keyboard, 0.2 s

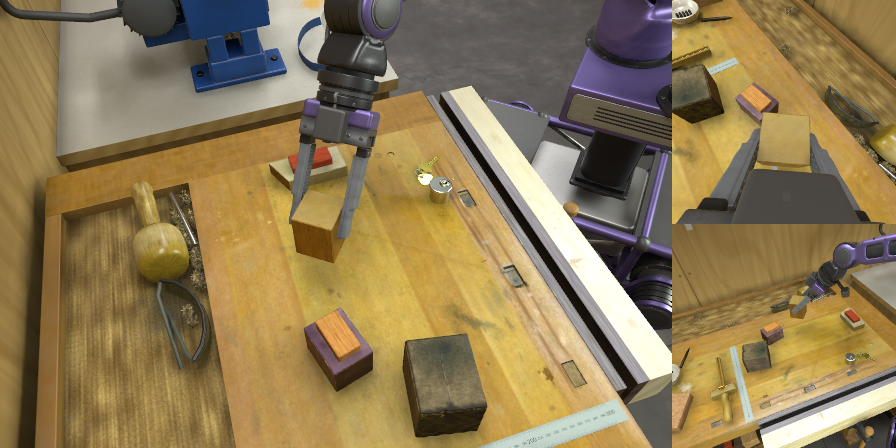R -44 512 420, -24 77 -59, -93 0 37, 50. Camera 649, -4 78 63, 100 5 0

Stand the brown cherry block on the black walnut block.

> d31 r2 s35 q6 x13
